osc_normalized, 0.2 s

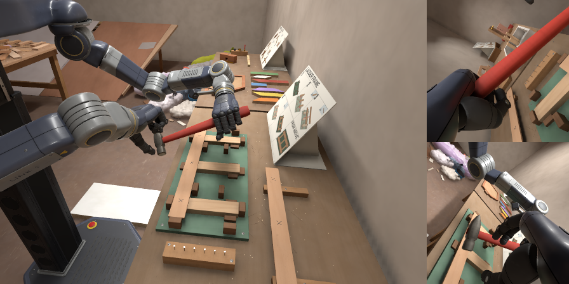R 424 -98 234, 27 36 -89, -5 93 36, 50, tips 15 14 124, 24 80 126, 6 79 125, -10 40 66, -22 39 60. L 608 -2 185, 32 -44 -84, 15 90 -41, 0, tips 35 -65 102, 21 -42 64, 5 -40 64, -10 -36 60, -21 -34 57. Base. Camera 616 -606 573, -7 83 -55, 99 10 3

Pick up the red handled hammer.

[0.020, -0.224, -0.043, 0.151, 0.067, -0.125, -0.04, 0.000, 0.000, 0.000, 0.000, 0.000, 0.000, 0.000, 0.000, 0.000, 0.000, 0.000, 0.000, 0.000, 0.000, 0.000, -0.051, 0.127, -0.003, 0.038, 0.089, 0.097, 1.00, 0.000, 0.000, 0.000, 0.005, -0.001, -0.007, 0.000, 0.000, 0.000, 0.000, 0.000, 0.000, -0.002, 0.004, 0.006, 0.000, 0.000, 0.000]
